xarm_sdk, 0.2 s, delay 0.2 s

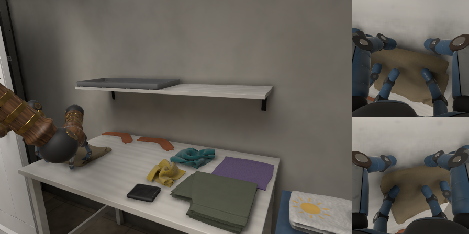R 644 4 36, 8 35 -93, 70 65 30, 82, tips 0 -51 179, 51 0 179, 0 50 179, -50 0 179. L 645 130 37, 8 -35 -93, -69 66 -30, 82, tips 0 50 179, 51 0 179, 0 -51 179, -50 0 179. Base. Camera -103 -1020 545, 85 46 -25, 47 -88 -3
right.set_servo_cartesian([644.2, 4.3, 36.1, 162.0, -10.9, 136.2])
right.set_gripper_position(356)
right.move_thumb(0.0, -51.0, 179.1)
right.move_index(50.5, 0.0, 178.8)
right.move_middle(-0.1, 50.4, 179.0)
right.move_ring(-50.3, 0.3, 178.7)
left.set_servo_cartesian([644.7, 130.3, 37.1, -162.0, -10.7, -137.1])
left.set_gripper_position(355)
left.move_thumb(0.0, 50.5, 178.9)
left.move_index(50.6, -0.1, 178.8)
left.move_middle(-0.2, -50.7, 178.8)
left.move_ring(-50.3, -0.3, 178.9)
base.move(0.0, 0.0, 0.0)

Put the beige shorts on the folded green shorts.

right.set_servo_cartesian([644.9, 6.1, 33.9, 162.0, -11.0, 136.2])
right.set_gripper_position(357)
right.move_thumb(0.0, -51.1, 179.1)
right.move_index(50.4, 0.0, 178.7)
right.move_middle(-0.1, 51.2, 178.9)
right.move_ring(-52.8, -0.7, 179.3)
left.set_servo_cartesian([644.7, 129.8, 35.5, -162.0, -10.9, -137.1])
left.set_gripper_position(354)
left.move_index(50.7, -0.1, 178.8)
left.move_middle(-0.2, -50.9, 178.7)
left.move_ring(-53.4, 1.0, 178.9)
base.move(-0.1, 0.1, 0.0)
